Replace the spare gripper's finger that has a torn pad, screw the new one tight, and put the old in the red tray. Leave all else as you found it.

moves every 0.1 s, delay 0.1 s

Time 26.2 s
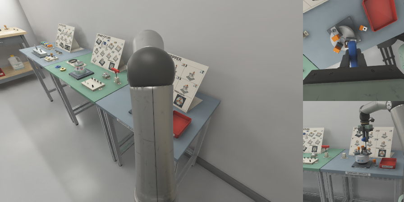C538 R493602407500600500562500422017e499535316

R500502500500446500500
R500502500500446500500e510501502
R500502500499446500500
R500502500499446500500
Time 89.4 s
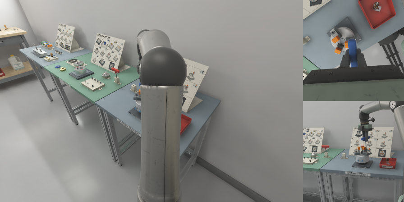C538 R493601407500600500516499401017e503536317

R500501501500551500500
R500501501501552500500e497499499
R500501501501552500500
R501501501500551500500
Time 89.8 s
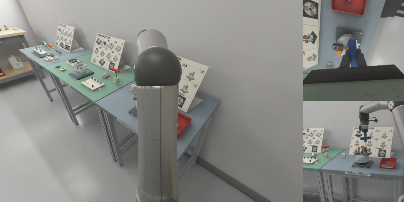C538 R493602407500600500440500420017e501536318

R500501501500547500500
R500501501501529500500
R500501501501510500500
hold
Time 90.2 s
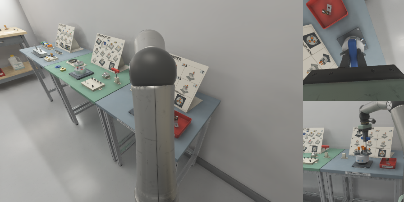C538 R493602407500600499410499455017e499536317

hold
R500496500501495500500
R500493500501490500500
R500493499501482500500
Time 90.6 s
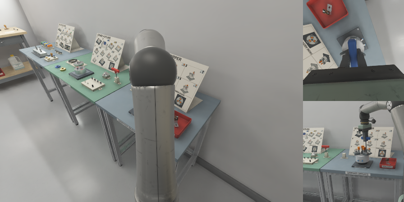C538 R493600407500600500414500449017e499535317

R499497500500473500500
R499499500500461500500
R500500500500451500500
R500500499500448500500e509501501
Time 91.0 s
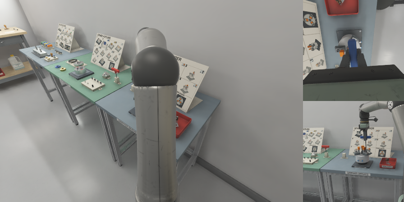C538 R493599407500600500447500415017e500535317

R500500500500447500500
R500500499500446500500
R499500499500446500500
R500500499500447500500
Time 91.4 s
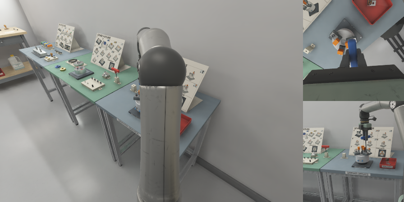C538 R493599407500600500537500407017e504535317

R501500500499447500500
R501500500500446500500e509501502
R500500500500446500500
R500500499500446500500
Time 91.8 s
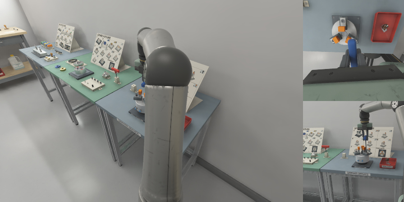C538 R493599406500600500594500465017e507536317

R500500500500446500500
R501500500500446500500
R501500500500447500500e511501502
R500500500500447500500
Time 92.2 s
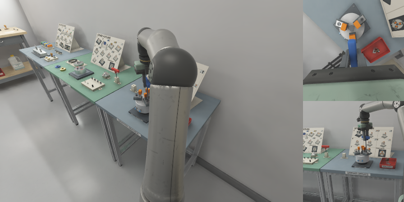C538 R493600406500600500589500546017e511536318

R501500500500446500500
R500500500500446500500
R501500500500446500500
R501500501500446500500
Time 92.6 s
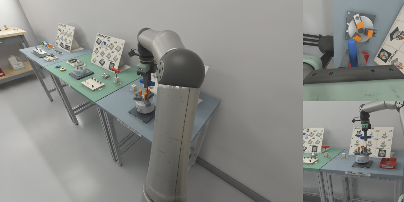C538 R494600406500600500525500597017e514537319

R500500501500447500500e512505504
R500500501500447500500
R500499501500446500500
R499500501500446501500
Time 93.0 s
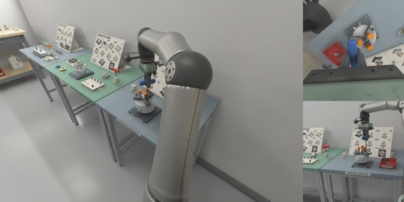C538 R494599407500600500445500584017e519539320

R500500500500450501500
R501500500500467500500
R500501500500485500500
R500504500500495500500
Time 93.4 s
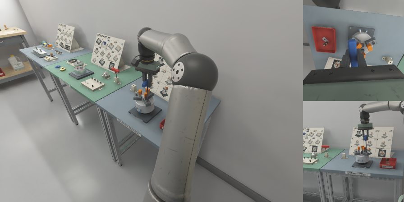C538 R494600407500600500411500545017e522540321

R500508500
Re504502501
R500502500
hold
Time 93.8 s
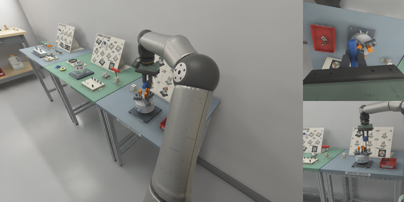C538 R494601407500600500410500545017e523541322

hold
R500501500500522500500
R501501500500545500500
R500501500500553499500
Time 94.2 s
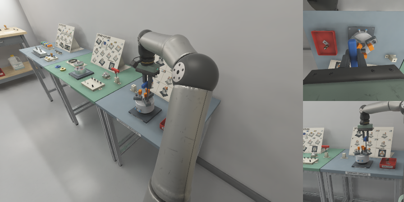C538 R494601407499600500430500572017e521540321

R500501499500554499500
R500501499500553499500
R500501499500553500500
R500501500500553500500e493498499
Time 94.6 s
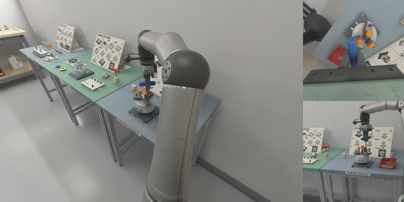C538 R494601407500600500506500600017e515537319

R500501500499553500500
R500501500499553500500
R499501499500553499500
R499501499500553499500
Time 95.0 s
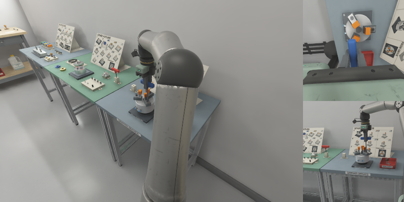C538 R493602406500600500578500563017e511536318

R499501500500553500500
R500501500499553500500
R499501500499553500500e496500501
R499501500500553500500
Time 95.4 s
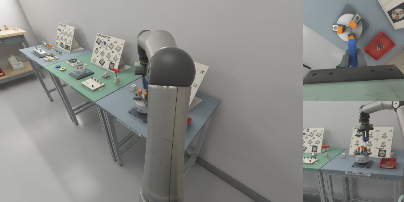C538 R493602406500600500599500486017e508536317

R500501500500553500500
R499501500500553500500
R499501500500553500500
R500501500500553500500
